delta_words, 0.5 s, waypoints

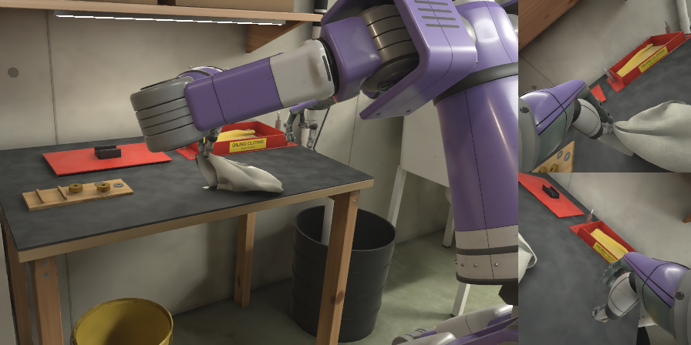R 135 351 1256, -1 100 0, -70 -1 71, 50, tips 15 14 125, 24 79 125, 6 80 125, -10 40 66. L -107 341 1088, -10 97 20, 45 23 -86, 0, tips 15 -34 125, 22 -46 124, 8 -47 125, -10 -43 56. Base. Camera 433, 2 34 94, 100 -7 0

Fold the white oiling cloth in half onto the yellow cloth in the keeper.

R left 8 down 1 away 1 tipaway 0 close 1t500500500i500500500r500500500 L left 42 down 44 near 16 tipnear 7 ccw 2 tipright 4t503476491i498508496m497510494r500501501 B501500500
